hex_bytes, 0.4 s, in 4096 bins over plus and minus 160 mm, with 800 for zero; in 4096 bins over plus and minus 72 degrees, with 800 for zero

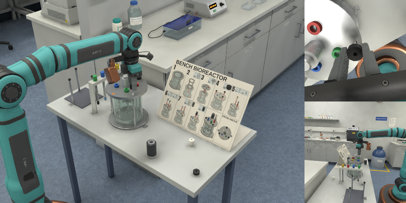R -109 842 1409, 0 100 0, 47 -1 -88, 24. Camera 1072, -1 55 84, 100 3 0

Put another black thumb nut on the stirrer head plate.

7F680A8397FA8047EFFFE
